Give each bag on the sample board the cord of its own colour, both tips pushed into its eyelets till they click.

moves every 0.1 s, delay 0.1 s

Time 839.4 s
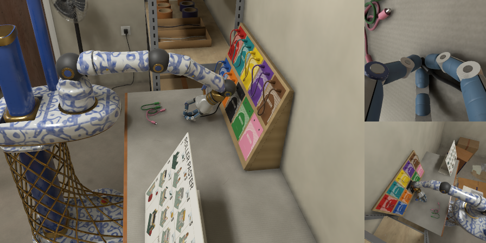C534 R506733606434571525566571475009t500486647i511502646m489502646e476652577

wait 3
R499503500
R499504500
R498505500
R498505500
hold
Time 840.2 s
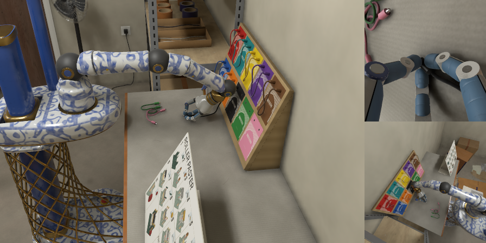C534 R506734606434571525566571475009t500486647i511501646m488501646e476652577

hold
R498503500
R498501500
R498498500
R499495500
R500491500m508502498
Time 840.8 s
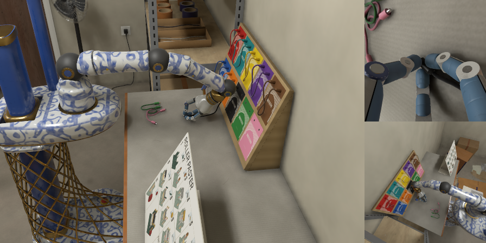C534 R505733606434571525566571475009t500486647i511503647m488503646e476651577

R500488500i491498497m511498496
R499486500i489496496m512496496
R500487500i488495495m513496495
R500492500i487496495m513496495
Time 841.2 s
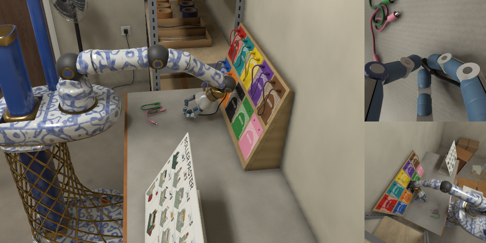C534 R505728606434571525566571475010t500486647i511505648m489505647e476646577

hold
hold
hold
R504497497506495496500
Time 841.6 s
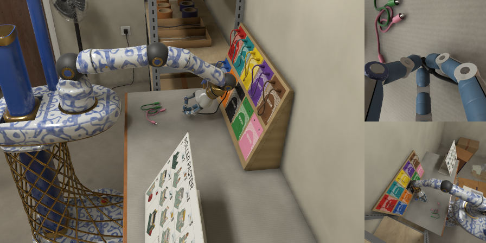C534 R505726606434571525566571475008t500486647i511503648m489503648e476645577

R508494494513490490500
R510491493517487486500
R511490492519485483500
R512489491519483481500
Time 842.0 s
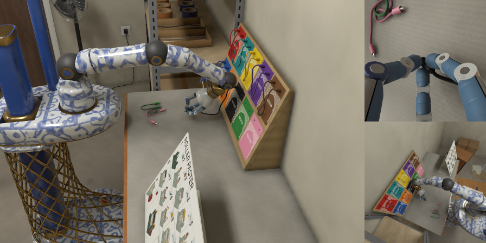C534 R509724604440574529577564496008t500486647i511503648m489503648e475641573

R513489490518482480500
R513489491517481480500
R512489491516481480500
R512489491515481479500
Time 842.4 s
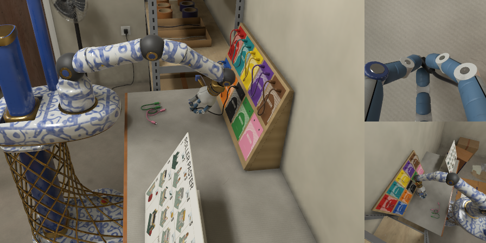C534 R515720601454581536588534534008t500486647i511503648m489503648e472632564

R513490490514481479500
R513490491512480479500
R513489491511480478500e490490477
R512489491510480477500
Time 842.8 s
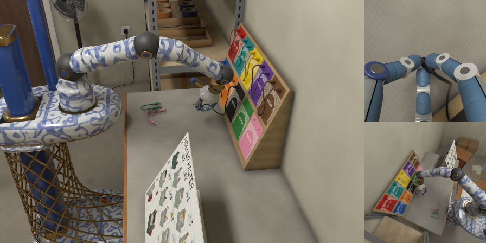C534 R521715597469585543578496563008t500486647i511503648m489503648e469626555

R512489491509480477500
R512490491508480477500
R512490491507480476500
R511488492505480476500
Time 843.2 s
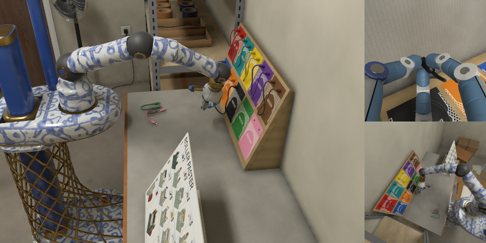C534 R527711593486586548547463580008t500486647i511503648m489503648e464622546

R511487493504480476500
R510487494503480475500
R510486493502480475500
R510486494500480475500
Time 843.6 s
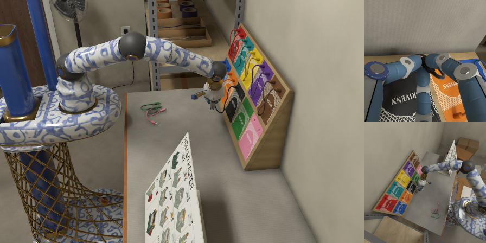C534 R532705590503585552503448585008t500486647i511503648m489503648e459619537

R510486494499480475500
R510486494498481475500
R510486494497481475500
R510486494495482474500
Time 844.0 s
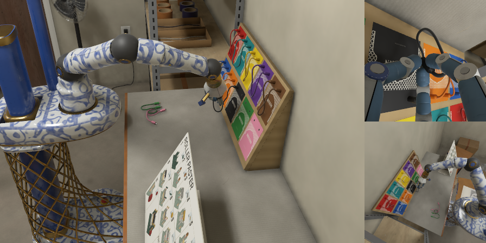C534 R538699587519582554458457580008t500486647i511503648m489503648e453618530

R510487494494482474500
R509486494493482474500
R511487494492483475500
R515491495492486478500
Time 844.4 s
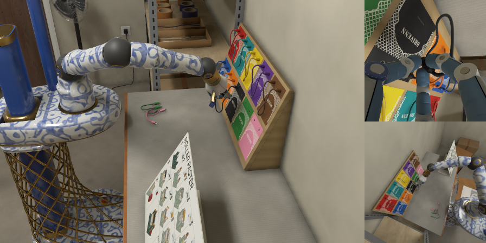C534 R542692585535576555425487565008t500486647i511503648m489503648e448619523

R519496498494489482500
R519500500496494490500
R516504501
R509503502500500499500
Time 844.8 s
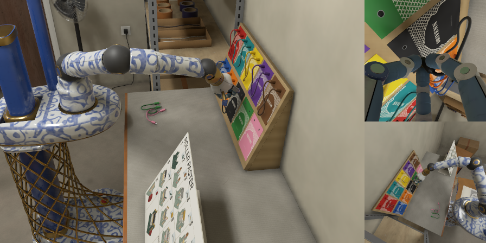C534 R550690584545571555415514551008t500486647i511503648m489503648e449624520

hold
R500500499
hold
hold
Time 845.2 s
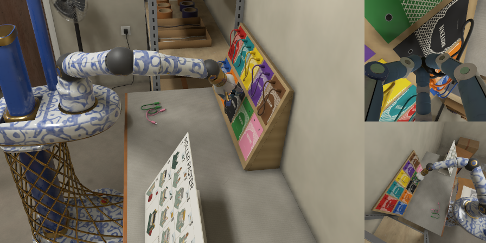C534 R553691584545570555415515551008t500486647i511503648m489503648e451625521

hold
hold
hold
hold
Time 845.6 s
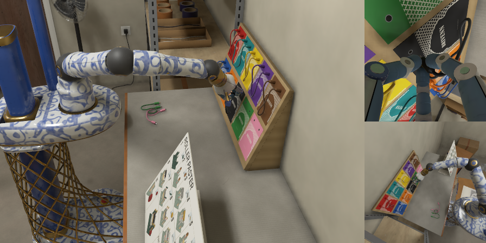C534 R553691584545570555415515551008t500486647i511503648m489503648e451625521

hold
R503499502500501499500
R505499503500501498500
R505501502500501498500
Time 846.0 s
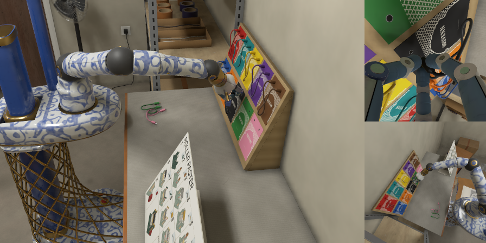C534 R553691584546570554416515552008t500486647i511503648m489503648e451625522

R505502501500501498500
R504501501
R503501501
hold
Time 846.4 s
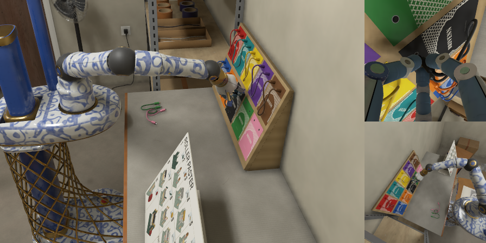C534 R556691585548569554417517553008t500486647i511503648m489503648e452626522

hold
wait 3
R501500500
hold
R501500500
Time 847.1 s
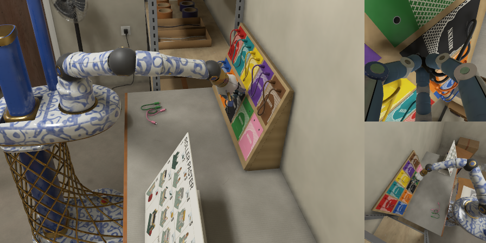C534 R556692585548569554417517553008t500486647i511503648m489503648e453626523

R501500500
hold
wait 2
R501500500
hold
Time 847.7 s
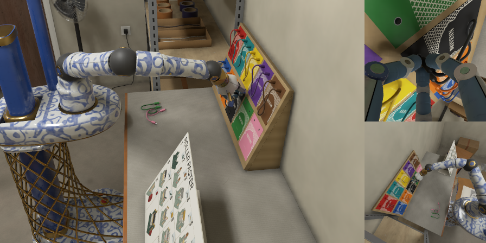C534 R557692585548569554417517553008t500486647i511503648m489503648e453627523

R500500500
hold
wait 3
R500500501
hold
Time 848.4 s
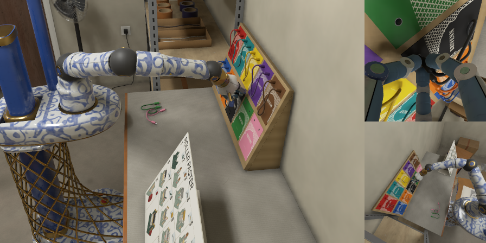C534 R557692585548569554417517553008t500486647i511503648m489503648e453627523

hold
hold
hold
R500500499
hold
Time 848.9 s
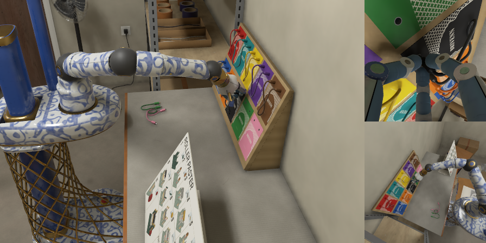C534 R557692585548569554417517553008t500486647i510503648m489502648e453627523

R501500499
R503501500
R503501501
R503501501
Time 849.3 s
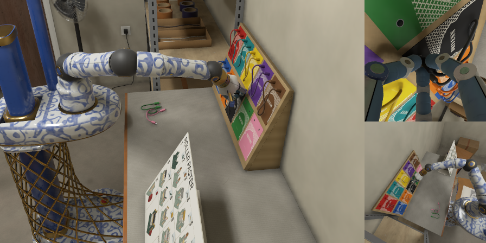C534 R558692585548569554417517553008t500486647i510503648m489503648e453627523

hold
hold
R502500500
R503500500
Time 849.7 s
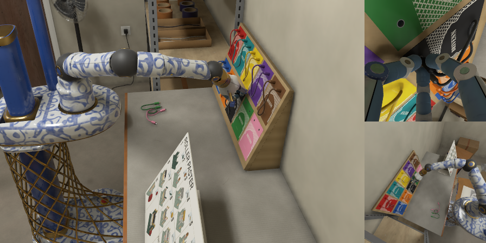C534 R558692585548569554417517553008t500486647i510503648m489503648e454628523

R503501501
hold
hold
R502502500
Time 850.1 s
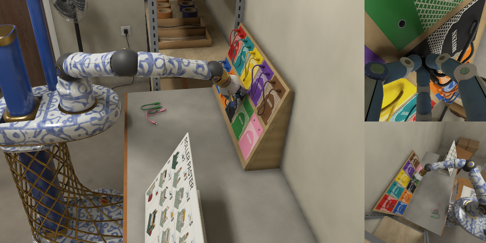C534 R558692585548569554417517553008t500486647i510503648m489503648e454628524

R502501500
R503500500
hold
hold
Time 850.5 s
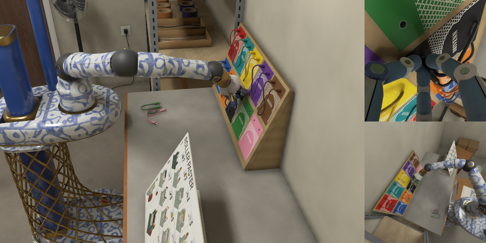C534 R558692585548569554417517553008t500486647i510504648m490503648e454628524

hold
Ri494499498m506499498
Ri499500500m501500500
Rt500499500i501500500m499500500
R501501501t500498500i501501499m499500499
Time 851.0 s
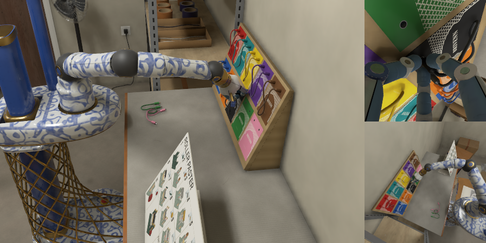C534 R559692585548569554417517553009t500486647i511504649m489504648e454628524

Rt500497500i502501499m498501499
Rt500496501i502502500m497502500
Rt500492500i507506499m493506499
Rt500491501i504505499m496505500
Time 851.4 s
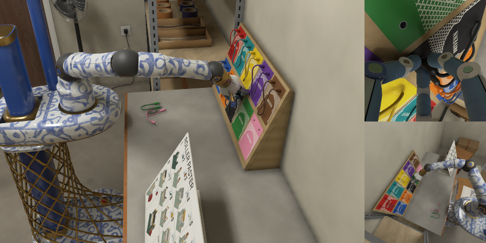C534 R559692585548569554417517553012t500485646i513505648m487504648e454628524

Rt500490501i502503499m498503499
Rt500491502
R500500500499504496500t500491502
R498501501497510489500t500491503m501500500
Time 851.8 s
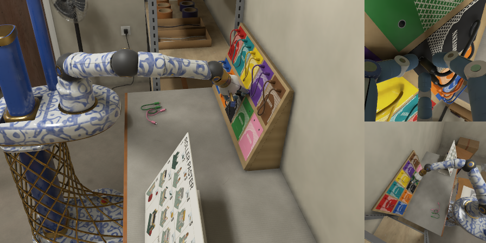C534 R558692585548569554417517553022t500481645i517509647m484509647e454628524

R495503504496515484500i499500499
R494505507496518481500t500492503
R494504506497518480500e506449574
R496500503496518480500t500499501e509471569
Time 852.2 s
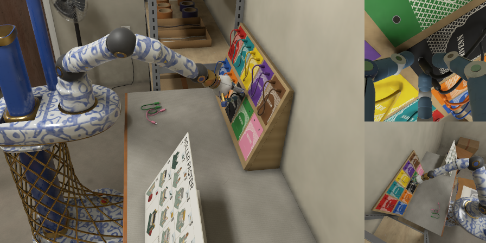C534 R557694587572558539435536567025t500474647i516509647m484509647e452610536

R498499498496515485500t500507499e509488548
Rt500509499
Rt500508499
R500501500499501500500
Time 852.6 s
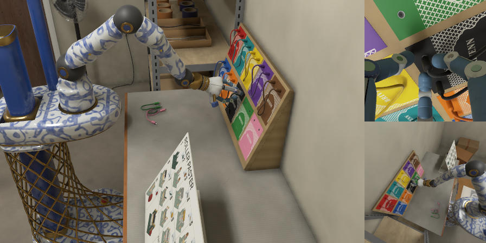C534 R556693587588542522458550575023t500478647i516509646m485509647e455603555

hold
hold
hold
hold
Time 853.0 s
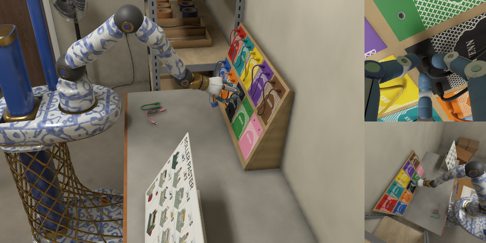C534 R556693587588542521458551575020t500482647i516509646m485509647e455602556

hold
Rt500503500i498499500m503499500
Rt500505500i496498500m505498500
Rt500505500m505498500
Rt500505500i496498500m504497500
Rt500501500i498499500m501499499
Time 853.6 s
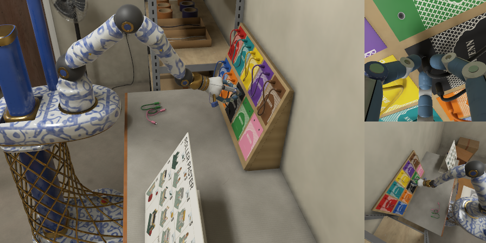C534 R556693587588542521458551575013t500486647i513508646m488507647e455602556

Rt500504498i495497497m506496496
Rt500509496i488493494m513493493
Rt500514493i482490489m519490489
R500500500t500513493m519490489
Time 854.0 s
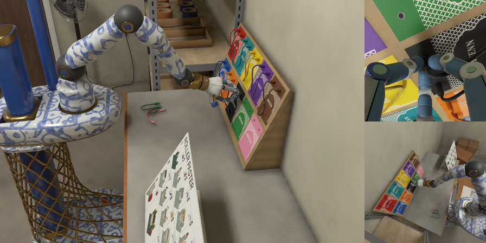C534 R557694587588542521458551575008t500490646i512506646m489505646e455602556

R501500500
R503501500
R504501501
R505502501
R506503501
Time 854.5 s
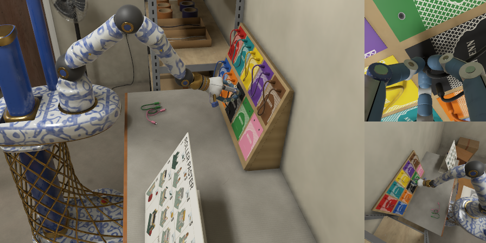C534 R557693587588542521458551575006t500491645i511506646m490505646e455603556

R507503501
hold
R505502501
hold
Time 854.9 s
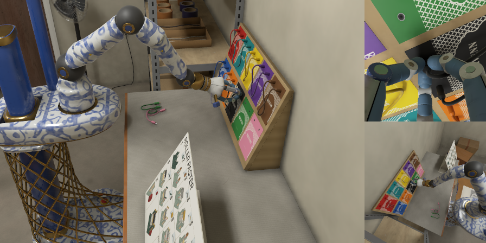C534 R558694587588542521458551575006t500491645i511506646m490505646e456604556

hold
R500500500
R496498500
R496498500
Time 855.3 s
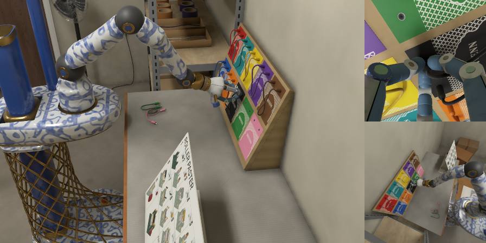C534 R558694587588542521458551575006t500491645i511506646m490505646e456603556

hold
hold
R499499500t500511494m517491489
R500499500t500505496i490495494m511495493
Rt500496500i499500499m500501498
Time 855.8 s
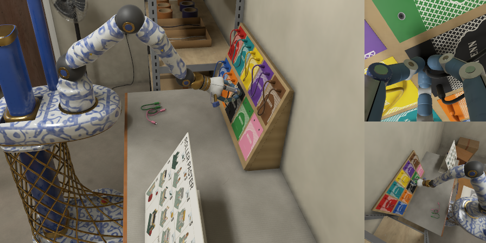C534 R558694587588542521458551575006t500491646i511506646m490505646e456603556

R498499500t500491501i505504501m494504500
R494497499t500491502i505504501m493505501
R490495498i505504500m494504501
R484491495t500498500i502502500m498502500
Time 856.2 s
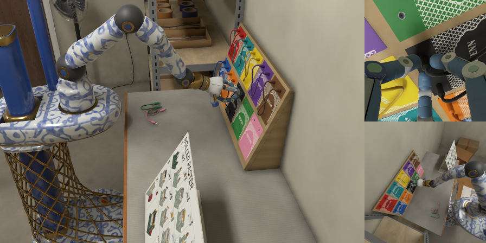C534 R557693587588542521458551575018t500483646i515508647m486508646e455602556

R478488493i501500500
R469483490
R465481489e471476494
R477488493e481485495
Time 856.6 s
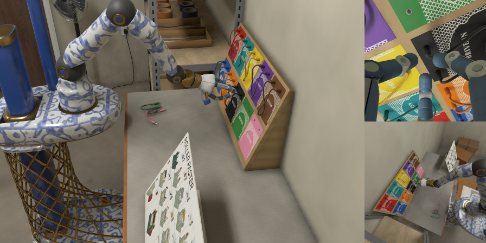C534 R547688584588542521458551575023t500481647i517510647m484510646e447595556

R493496498i499500500e494496498
hold
R500500500
hold
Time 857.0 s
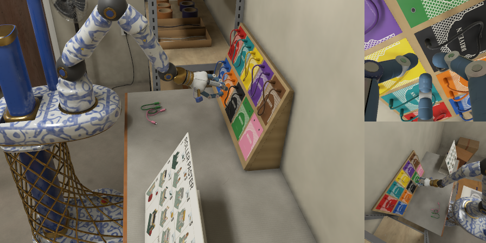C534 R541685582588542521458551575022t500481646i517509647m484510646e442591554

hold
B500499500
B497494500
B491486500
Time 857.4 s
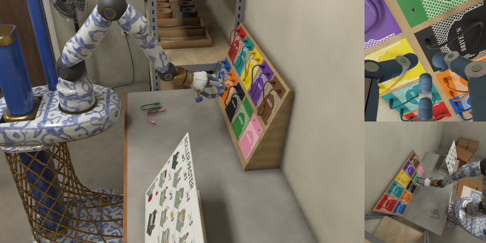C534 R541685582588542521458551575022t500481646i516509647m484510646e442591554

B486478500
B483472500
B481467499
B480465499
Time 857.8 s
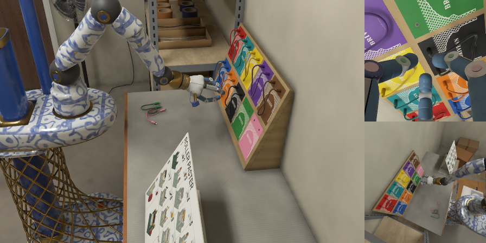C534 R536685572588542521458551575022t500481646i516509647m484510646e438591544

B480467500
B482471500
B486476500
B491484500
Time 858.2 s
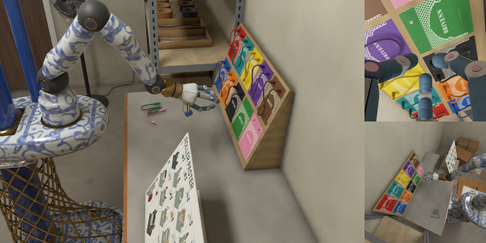C534 R529685556588542521458551575022t500481646i516509647m484510646e431591529

hold
hold
hold
hold
